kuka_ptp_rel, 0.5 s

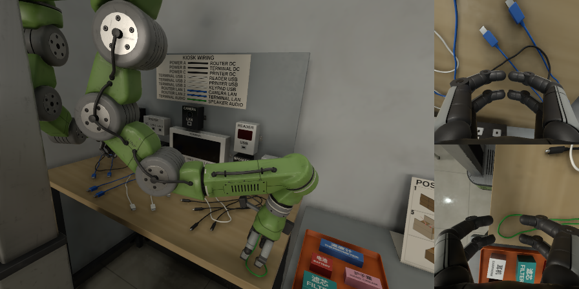R joints 66 -22 54 68 116 159 39, 221 -457 908, -4 29 -96, 99 14 0, 40, tips 18 -28 131, 18 28 131, -18 28 131, -18 -28 130. L joints 31 -18 56 65 136 126 25, 424 398 924, 5 1 -100, -17 98 1, 3, tips 18 10 130, 18 -9 131, -18 -9 130, -18 9 131. Torso joints 822. Base. Camera -247 -581 1336, 85 46 -28, 49 -87 6

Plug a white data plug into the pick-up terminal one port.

R: PTP_REL {A1 -0.01, A2 0.02, A3 0.02, A4 -0.03, A5 -0.06, A6 0.07, A7 -0.05}
R: GRIP(40.0)
L: PTP_REL {A1 -4.24, A2 -0.90, A3 0.38, A4 0.52, A5 -0.13, A6 0.20, A7 -1.50}
L: GRIP(22.8)
L: SET_thumb({thumb_x 0.0, thumb_y 11.4, thumb_z 1.0})
L: SET_index({index_x 0.0, index_y -11.4, index_z -0.1})
L: SET_middle({middle_x 0.0, middle_y -11.4, middle_z 0.3})
L: SET_ring({ring_x 0.0, ring_y 11.4, ring_z 0.3})
